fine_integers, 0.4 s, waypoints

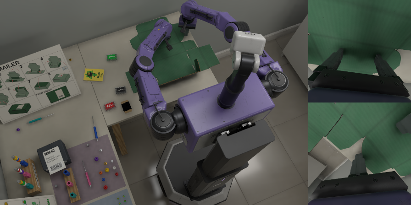R 652 -152 820, -1 -1 -100, 53 85 -1, 0. L 654 23 818, 28 0 -96, 0 100 0, 94. Base. Camera -304 432 2321, 37 -15 -91, -37 -93 0
65230,-15162,82031,-8582,-30192,206,0,65427,2291,81795,56,28550,-4,9370,0,0,0

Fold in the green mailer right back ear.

65691,-13530,83788,-8519,-30168,-43,0,65433,2302,80298,113,28637,-29,9400,-4,0,-2
